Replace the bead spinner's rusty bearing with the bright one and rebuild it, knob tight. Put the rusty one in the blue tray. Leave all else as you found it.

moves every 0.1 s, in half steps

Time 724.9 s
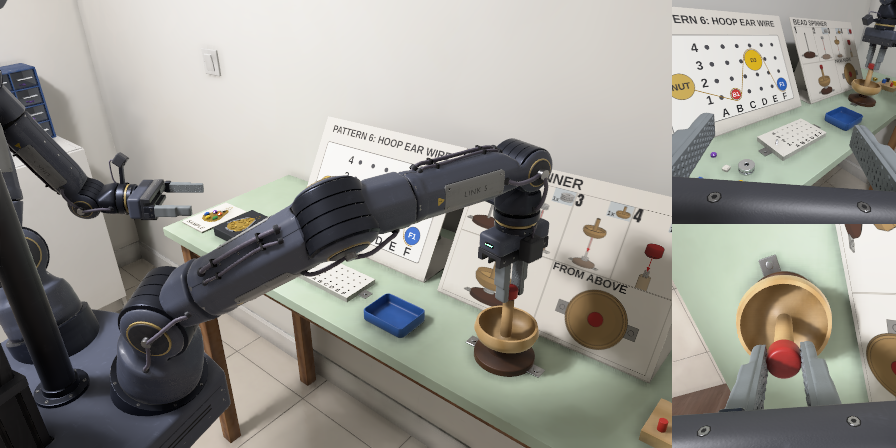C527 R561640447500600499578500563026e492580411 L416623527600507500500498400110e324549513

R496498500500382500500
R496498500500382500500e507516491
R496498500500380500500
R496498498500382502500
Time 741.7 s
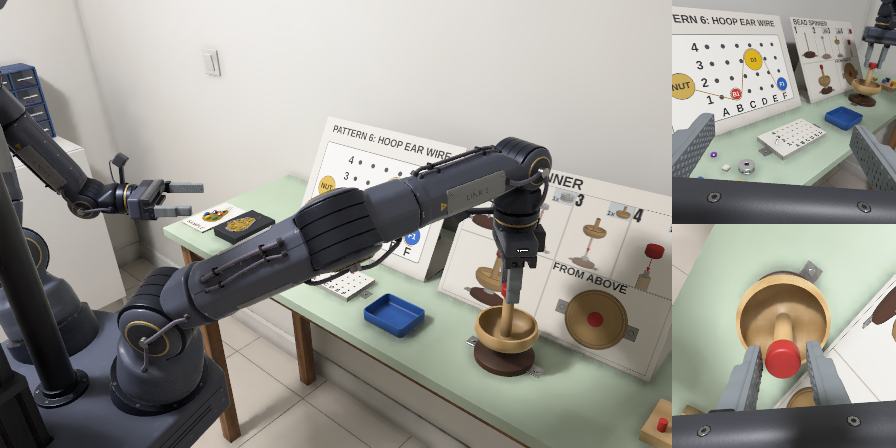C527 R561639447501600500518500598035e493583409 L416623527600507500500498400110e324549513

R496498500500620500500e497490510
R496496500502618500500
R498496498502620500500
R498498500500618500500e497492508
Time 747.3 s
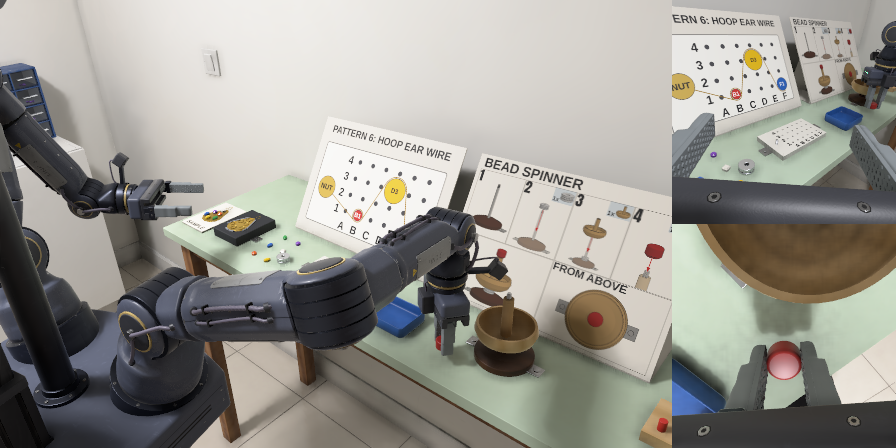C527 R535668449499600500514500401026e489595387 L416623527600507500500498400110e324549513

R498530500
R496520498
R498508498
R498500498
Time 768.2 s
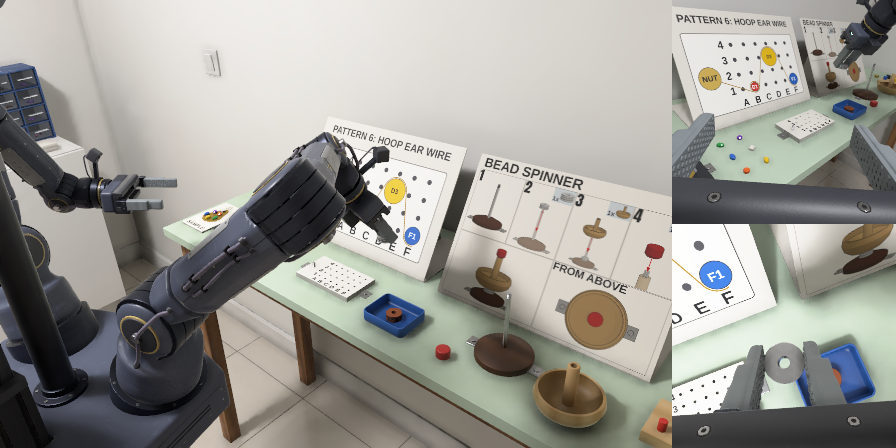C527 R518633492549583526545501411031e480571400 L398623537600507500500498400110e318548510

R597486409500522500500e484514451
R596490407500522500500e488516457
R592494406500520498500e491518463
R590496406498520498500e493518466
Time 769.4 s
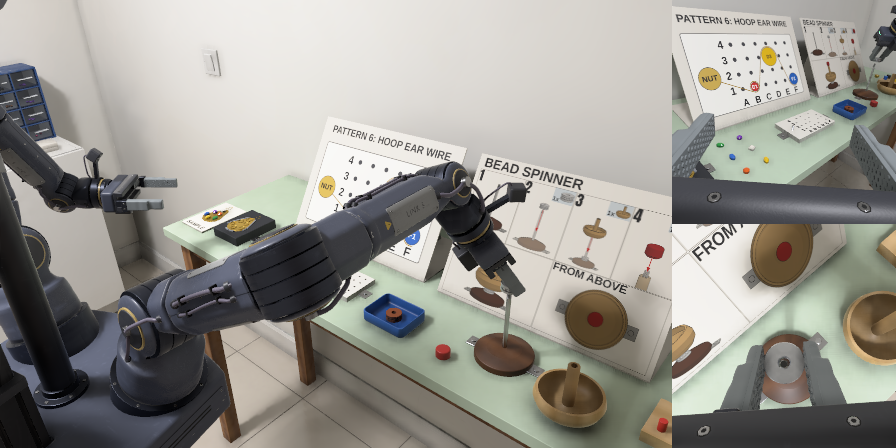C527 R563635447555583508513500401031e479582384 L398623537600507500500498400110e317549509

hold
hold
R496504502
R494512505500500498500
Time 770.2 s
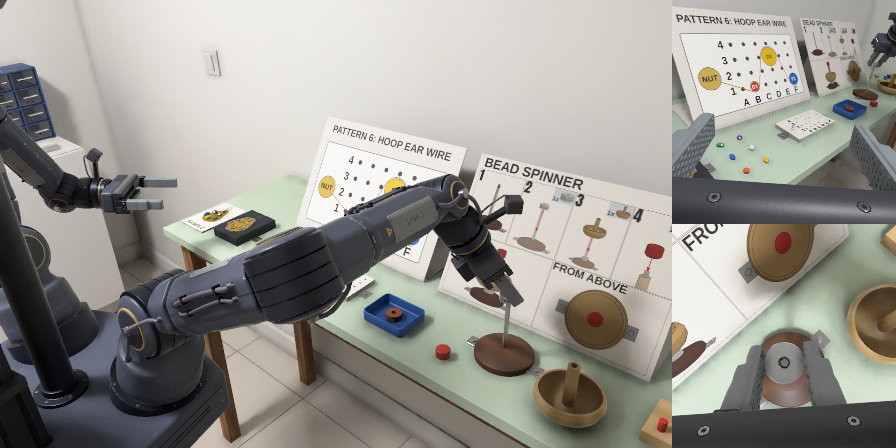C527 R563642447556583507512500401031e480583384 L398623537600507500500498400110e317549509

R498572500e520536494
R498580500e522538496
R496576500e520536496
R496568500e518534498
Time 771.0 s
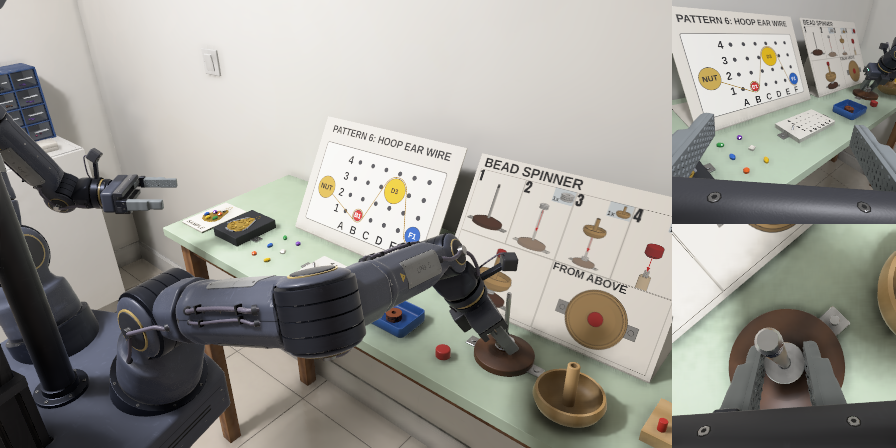C527 R563666447556583507512500401031e486595382 L398623537600507500500498400110e317549510

hold
R498500500500500500517
hold
hold
hold
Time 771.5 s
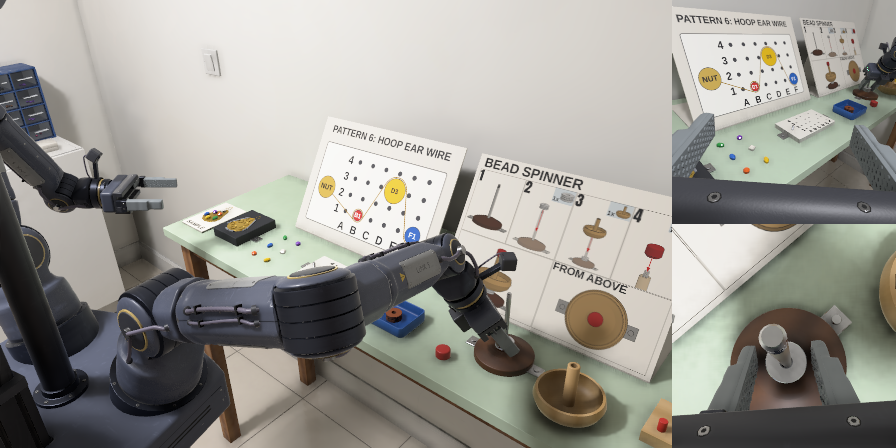C527 R563666447556583507512500401048e486595382 L398623537600507500500498400110e317549510

R496496498
R488486497
R474472496
R449452492
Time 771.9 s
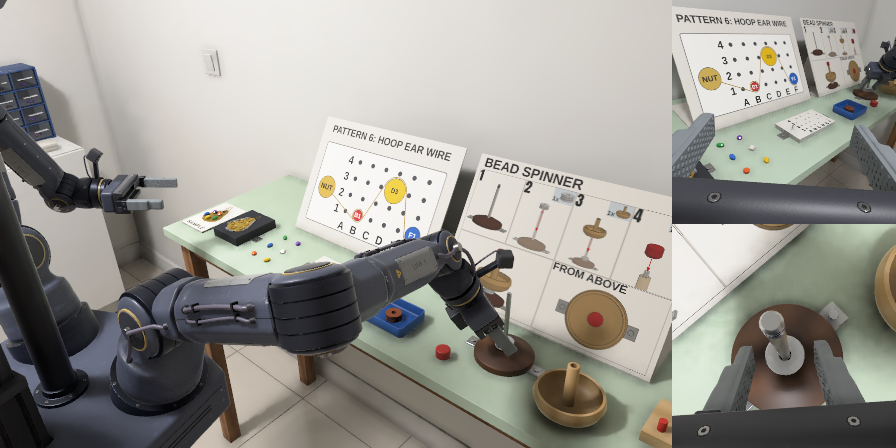C527 R561663447556583507512500401048e484592382 L398623537600507500500498400110e317549510

R433434486e446440481
R450430458500512500500e440444479
R486436427500524500500e444454483
R524448406500534498500e461470489
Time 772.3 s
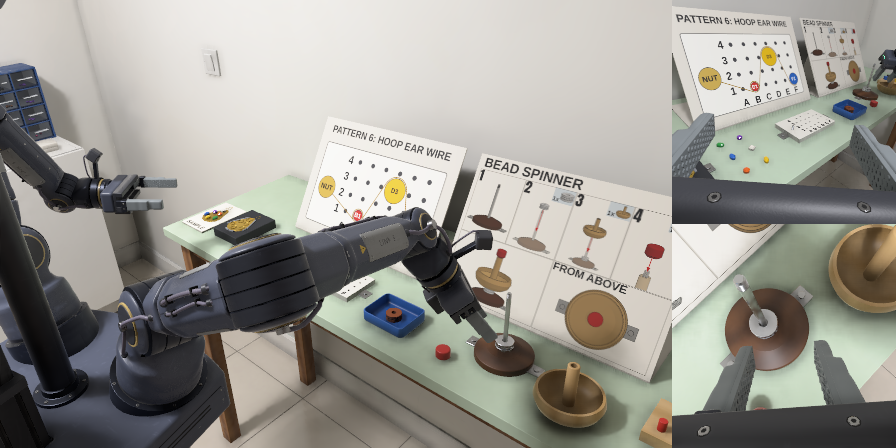C527 R551650438557582502504500400048e472580377 L398623537600507500500498400110e317549510

R551464399500538498500e488490497
R568478410500536498500e512510503
R574488427500530498500e529522510
R562496452500518498500e531522511
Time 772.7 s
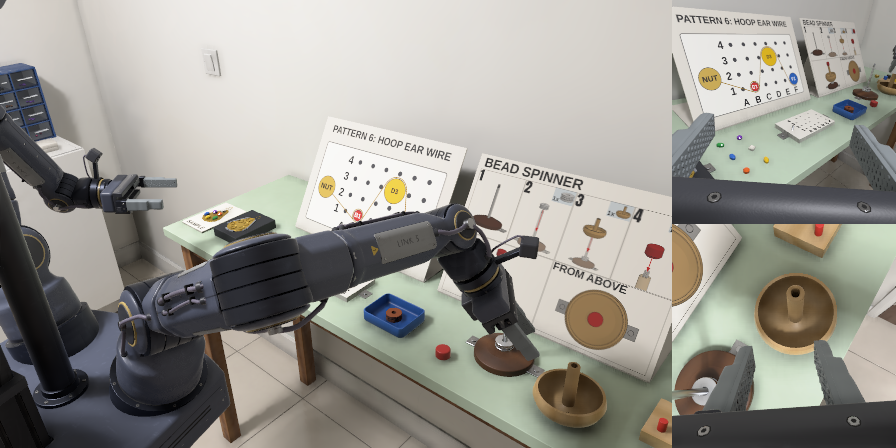C527 R565644419556582488478500402048e473581378 L398623537600507500500498400110e317549509

R542500476498508500500e525518510
R519500492e514510505
R504500498500502498500e504504502
R498496500
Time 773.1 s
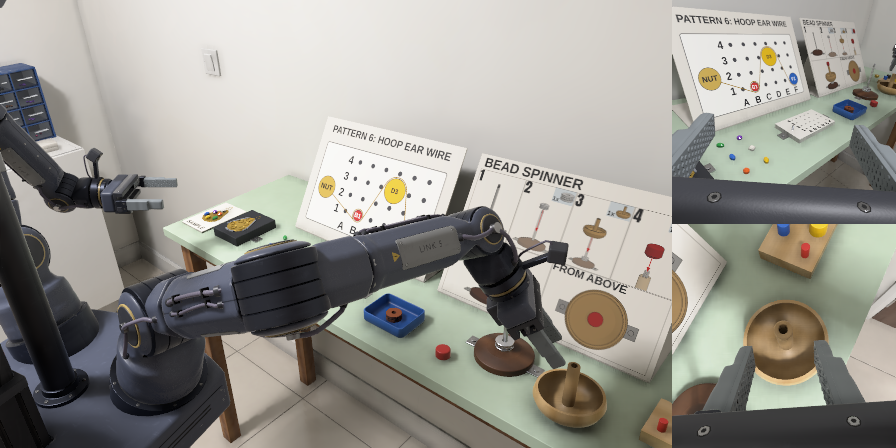C527 R571645416555582485474500403048e476584379 L398623537600507500500498400110e317548510

hold
hold
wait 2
R496498500
hold
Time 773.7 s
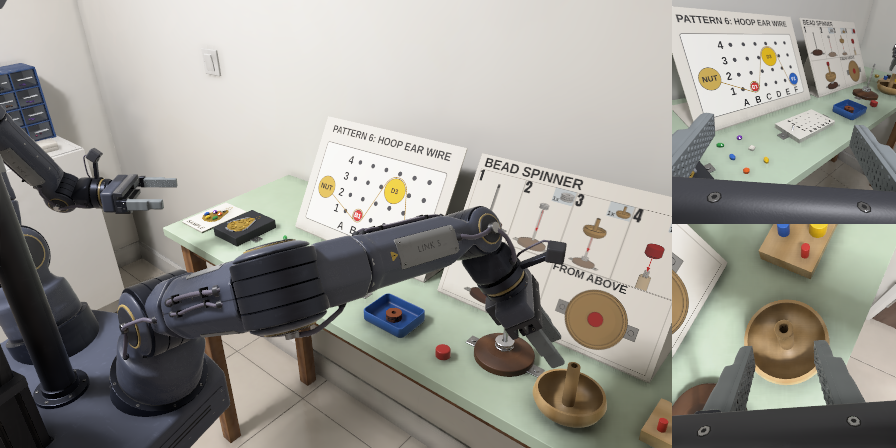C527 R571645416556582485474500403048e476584379 L398623537600507500500498400110e317549509

hold
hold
R506508497
R514522497
R524534494
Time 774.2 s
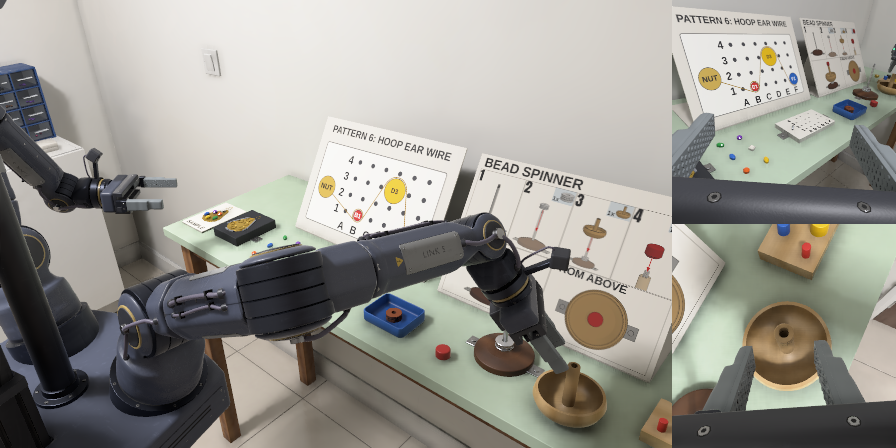C527 R573648416556582485474500403048e478585379 L398623537600507500500498400110e317549509

R527538492500498500500
R529542489
R527542492e524540500
R522534494e520536500
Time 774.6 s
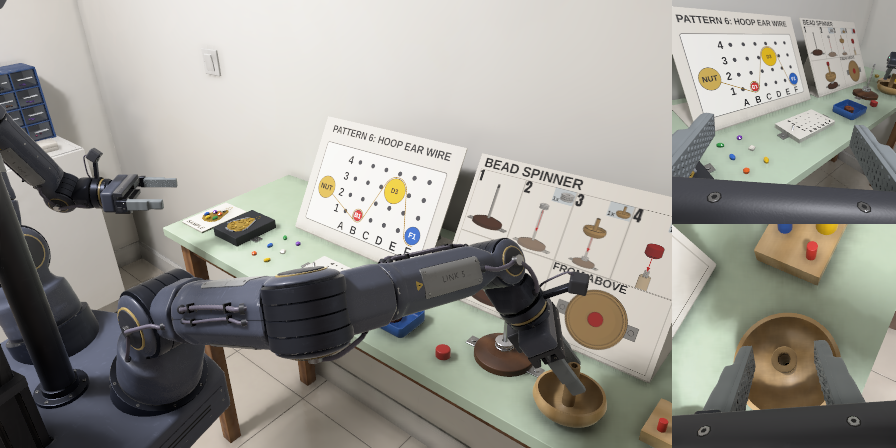C527 R580657414556582485475500403048e483593380 L398623537600507500500498400110e317549510

R518524494
R508512495
R500502498
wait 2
R498496500500500500460
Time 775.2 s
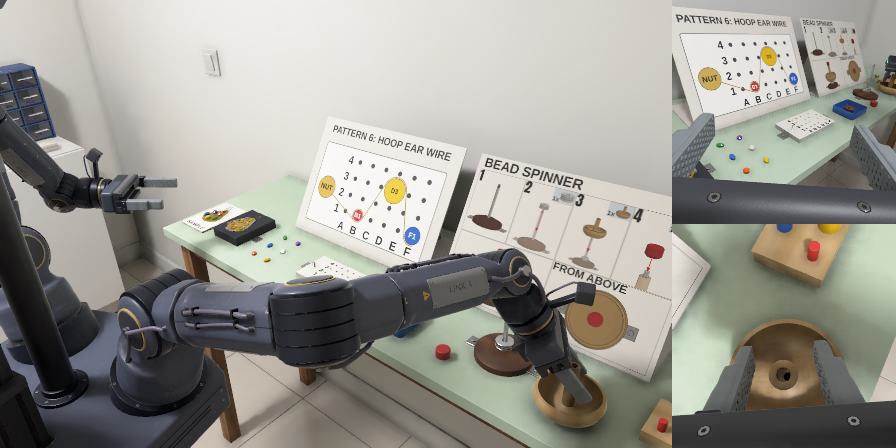C527 R582660413556582485475500403048e485596380 L398623537600507500500498400110e317549509

R498496500500500500460
R498498500500500500460
R498498500500500500460
R498498500500500500471
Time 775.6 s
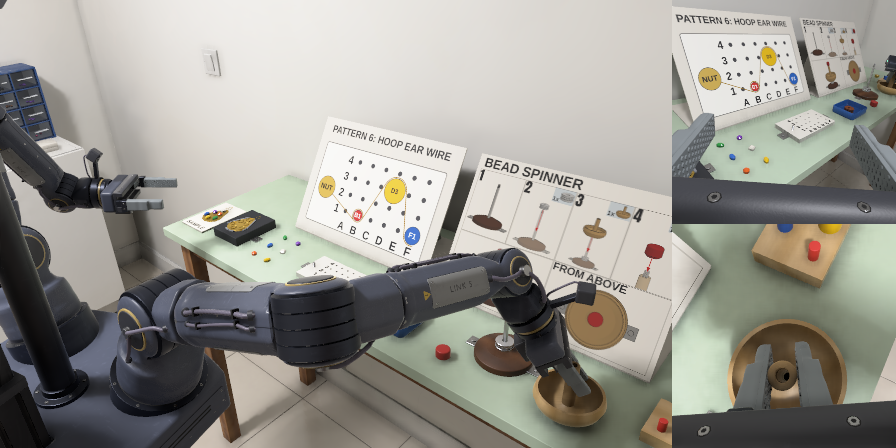C527 R582660413556582485475500403018e485596380 L398623537600507500500498400110e317549509

hold
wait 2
R498488498
R498472498500498500500
R498442500500496500500
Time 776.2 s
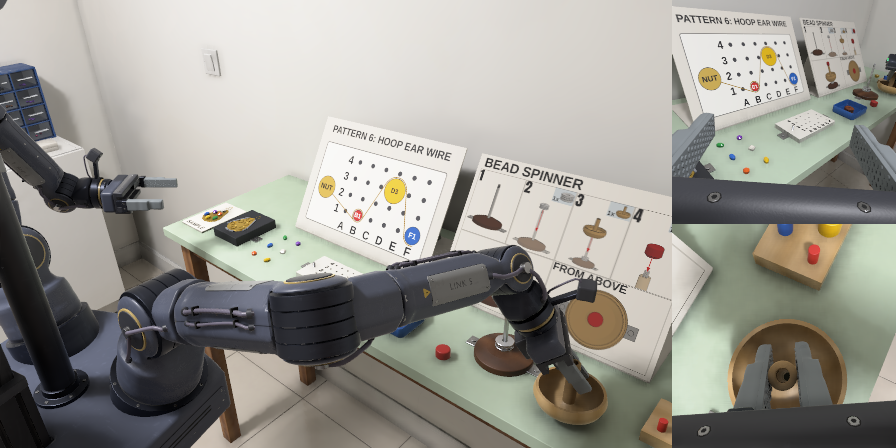C527 R582658413556582486475500403018e484595380 L398623537600507500500498400110e317549509

R496410500500494500500e484466501
R496386502500492500500e480462504
R496376504500490500500e481458510
R488384523500486500500e483458514
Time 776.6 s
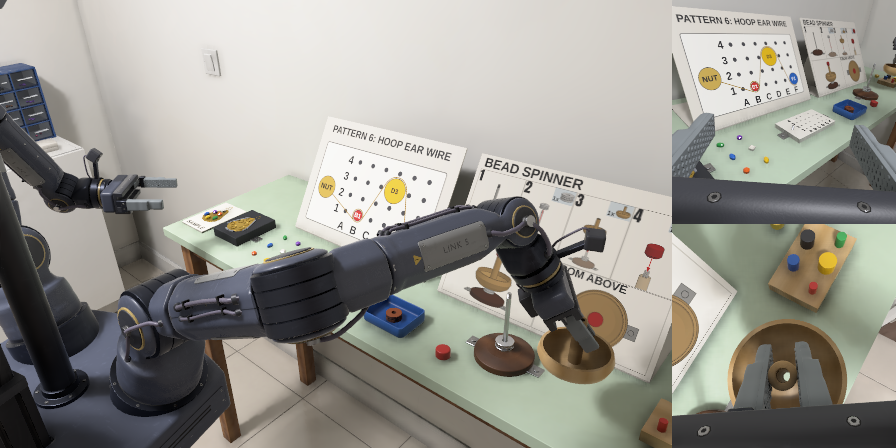C527 R582636414556582489481500402018e481587381 L398623537600507500500498400110e317549510

R474398552500480498500e483460514
R461426580500476498500e485466513
R450460601500474500500e491474515
R445486609500474500500e497482514
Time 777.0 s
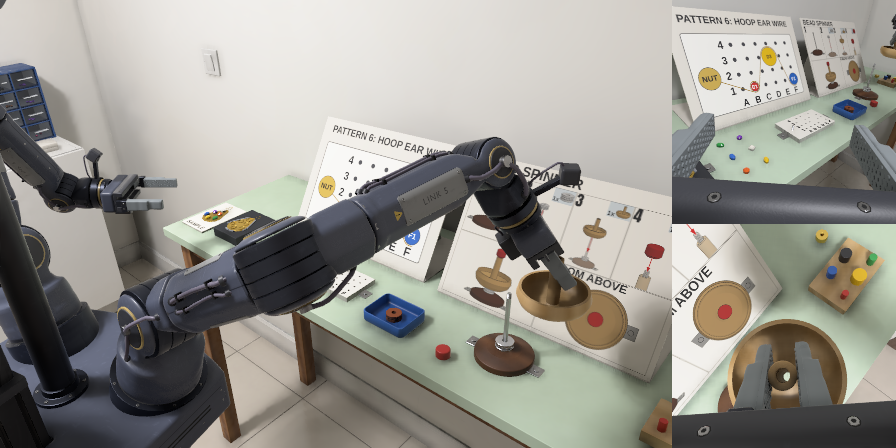C527 R576620427558582497495500400018e478579384 L398623537600507500500498400110e317548510

R447498607500474500500
R459506582502480500500
R476518544502490502500
R487520517
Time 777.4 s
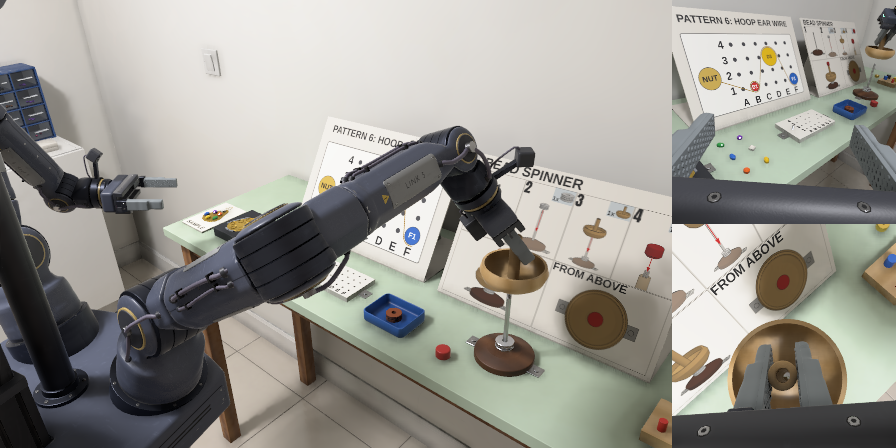C527 R566621446558582506511500401018e478578387 L398623537600507500500498400110e317548510

R496510502500498500500
R498500498
hold
hold
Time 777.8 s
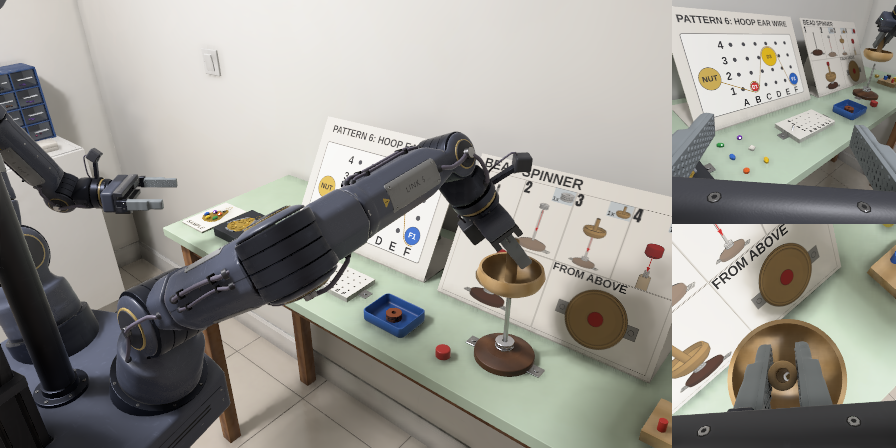C527 R566623448557582507513500401018e478578387 L398623537600507500500498400110e317548510

R498506498
R496514498
R496518498
R498522498
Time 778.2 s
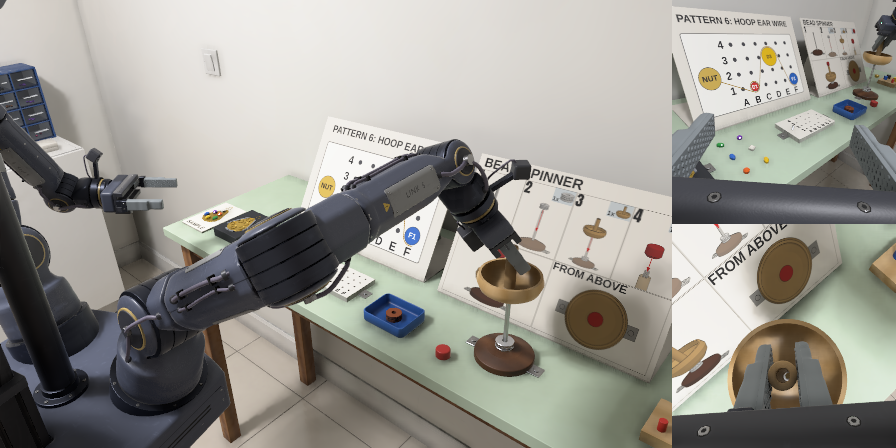C527 R566627447557582507513500401018e478578386 L398623537600507500500498400110e317548510

R498530498e507516493
R498542500e509520491
R498560500e511524491
R498574500e513526493
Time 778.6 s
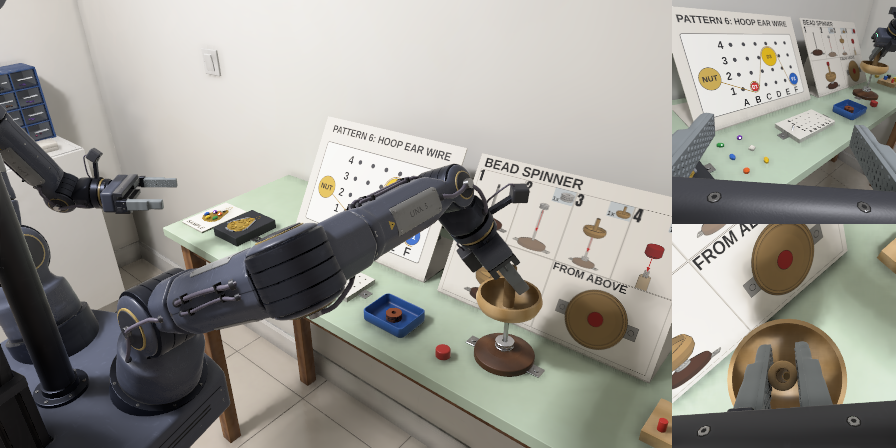C527 R566636447557582507513500401018e480582385 L398623537600507500500498400110e317548510

R496574498e513528493
R496562500e513526493
R496542500
R496524500
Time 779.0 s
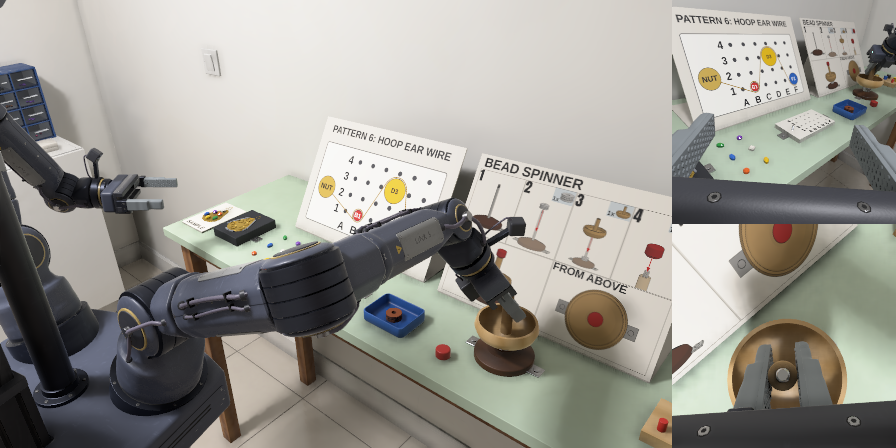C527 R566651447557582507513500401018e483588384 L398623537600507500500498400110e318548510

R496510500
hold
hold
R496498500500500500529
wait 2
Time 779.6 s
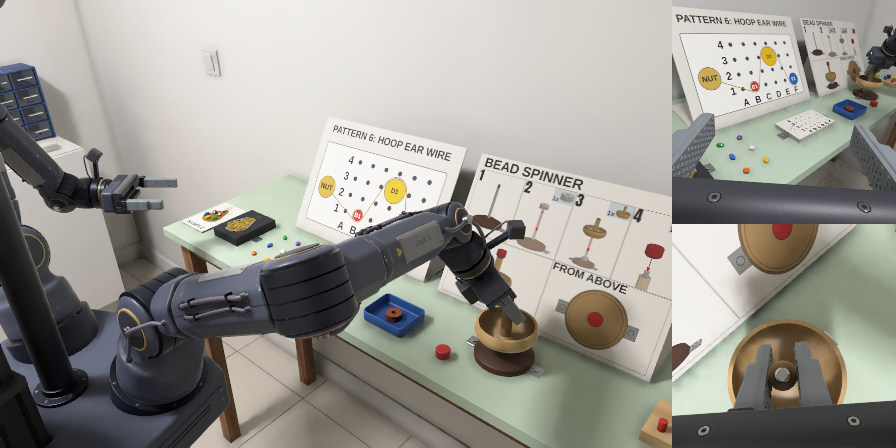C527 R566651447557582507513500401022e484588384 L398623537600507500500498400110e318548510

hold
hold
hold
R492492497
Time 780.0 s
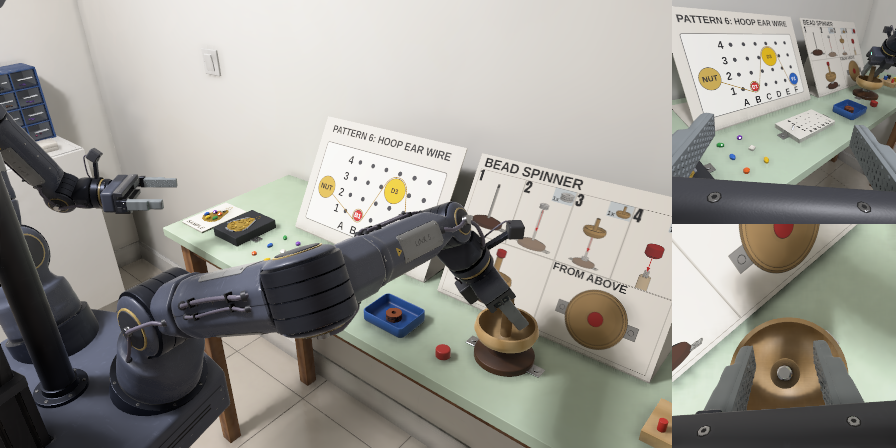C527 R565651448557582507513500401047e484588384 L398623537600507500500498400110e318548510

R478484496500500504500
R453472494499500508500
R427460492499500512500e459460488
R413464493498500520500e461464489
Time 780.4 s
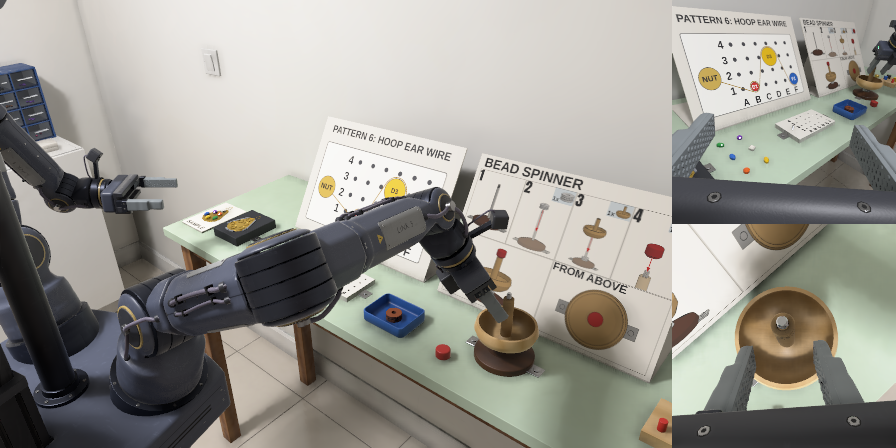C527 R554645446551586507513500401047e478582382 L398623537600507500500498400110e318548510

R416482499495500533500e484480501
R424500507494498545500
R429516510494498551500
R441538509494498549500
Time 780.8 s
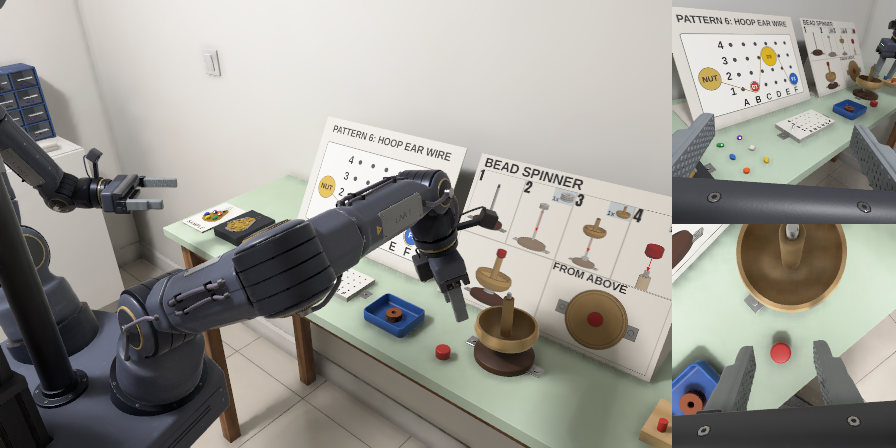C527 R538647448522598503513500401047e478580383 L398623537600507500500498400110e317548510

R460560507494498543500
R478566506495500533500
R492554503498500520500e535544511
R498532500499500510500
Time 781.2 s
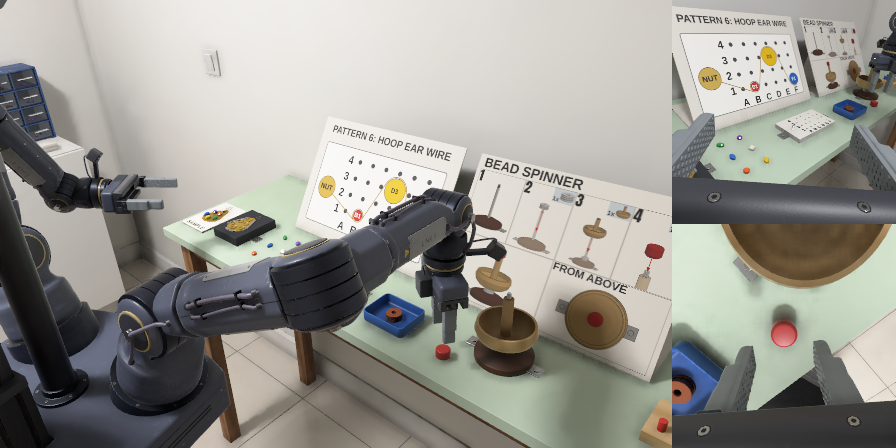C527 R535658449501600500514500401047e486589387 L398623537600507500500498400110e317548510

hold
hold
R498498498
hold
hold
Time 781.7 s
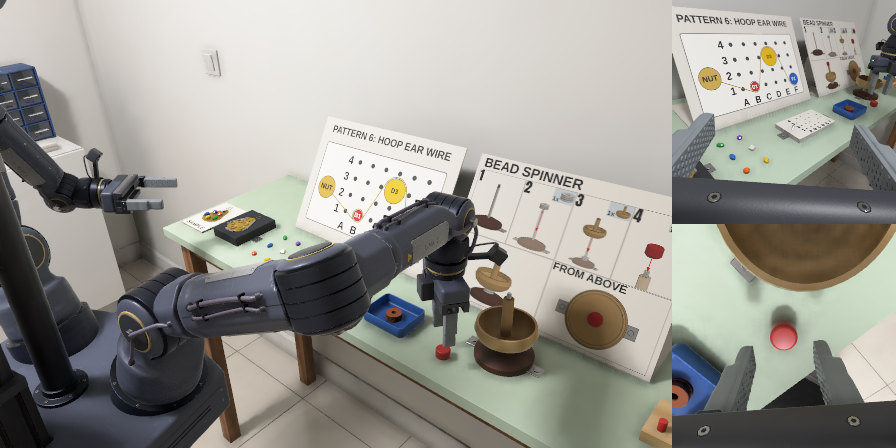C527 R535660449500600500514500401047e487590387 L398623537600507500500498400110e317548510

R498510500
R498524500
R498538500
R498544500
